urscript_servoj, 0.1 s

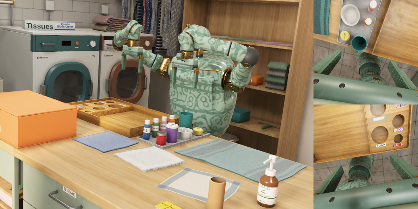R joints 135 44 -89 104 -111 135 -165, 448 -201 246, 1 1 -100, -1 -100 -1, 110. L joints 139 36 -99 98 163 -122 105, 473 163 232, 0 0 -100, 0 -100 0, 110. Torso joints 228. Base. Camera 1989 1231 545, -76 -61 -22, -64 77 8
servoj([2.3636, 0.7621, -1.5458, 1.8075, -1.9418, 2.3581, -2.8862]) # right
rq_move(0) # right
servoj([2.4321, 0.6313, -1.7223, 1.7164, 2.8470, -2.1373, 1.8273]) # left
rq_move(0) # left
set_torso([0.228])
set_base([0.000, 0.000, 0.0000])

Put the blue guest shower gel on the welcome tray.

servoj([2.3633, 0.7580, -1.5460, 1.8051, -1.9420, 2.3583, -2.8850]) # right
servoj([2.4309, 0.6344, -1.7220, 1.7166, 2.8462, -2.1377, 1.8252]) # left
set_base([0.006, 0.008, 0.0087])
